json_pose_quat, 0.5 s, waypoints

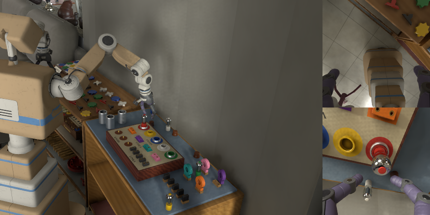R 345 -577 147, 20 -11 -97, 57 82 2, 47, tips 0 -31 145, 0 33 146. L 403 70 255, 0 0 -100, 0 -100 0, 126, tips 0 75 146, 0 -74 147. Base. Camera -1322 -980 1079, 87 18 -46, 23 -97 6
{"right": {"position": [0.345, -0.577, 0.147], "rotation": [0.111, 0.300, 0.947, -0.023], "gripper": 0.047, "thumb": [0.000, -0.031, 0.145], "index": [0.000, 0.033, 0.146]}, "left": {"position": [0.403, 0.070, 0.255], "rotation": [0.000, -1.000, 0.000, 0.000], "gripper": 0.126, "thumb": [0.000, 0.075, 0.146], "index": [0.000, -0.074, 0.147]}, "base": [0.000, 0.000, 0.000]}

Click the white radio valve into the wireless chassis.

{"right": {"position": [0.439, -0.672, 0.116], "rotation": [0.104, 0.395, 0.912, -0.042], "gripper": 0.052, "thumb": [0.000, -0.034, 0.145], "index": [0.000, 0.034, 0.146]}, "left": {"position": [0.404, 0.069, 0.254], "rotation": [0.001, -1.000, 0.000, 0.001]}}
